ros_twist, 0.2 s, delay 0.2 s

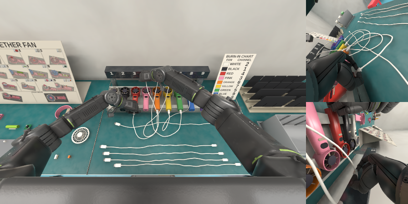R 667 45 144, 69 2 -73, -7 100 -4, 5, tips 16 26 90, 16 50 92, 5 38 52, -9 36 47, -18 35 43. L 483 112 45, 13 -4 -99, 1 100 -4, 2, tips 16 -28 90, 16 -48 91, 6 -38 52, -9 -37 47, -19 -35 42. Base. Head 0 56. Camera 122 0 695, 56 0 -83, 0 -100 0

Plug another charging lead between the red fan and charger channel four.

right_twist: {linear: {x: 0.000, y: 0.000, z: 0.000}, angular: {x: 0.00, y: 0.00, z: 0.00}}
right_gripper: {position: 0.000}
right_thumb: {thumb_x: 0.000, thumb_y: 0.000, thumb_z: 0.000}
right_index: {index_x: 0.000, index_y: 0.000, index_z: 0.000}
right_middle: {middle_x: 0.000, middle_y: 0.000, middle_z: 0.000}
right_ring: {ring_x: 0.000, ring_y: 0.000, ring_z: 0.000}
right_little: {little_x: 0.000, little_y: 0.000, little_z: 0.000}
left_twist: {linear: {x: -0.001, y: 0.002, z: -0.002}, angular: {x: 0.00, y: 0.00, z: 0.00}}
left_gripper: {position: 0.000}
left_thumb: {thumb_x: 0.000, thumb_y: 0.000, thumb_z: 0.000}
left_index: {index_x: 0.000, index_y: 0.000, index_z: 0.000}
left_middle: {middle_x: 0.000, middle_y: 0.000, middle_z: 0.000}
left_ring: {ring_x: 0.000, ring_y: 0.000, ring_z: 0.000}
left_little: {little_x: 0.000, little_y: 0.000, little_z: 0.000}
cmd_vel: {linear: {x: 0.000, y: 0.000}, angular: {z: 0.00}}
head: {pan: 0.00, tilt: 0.00}
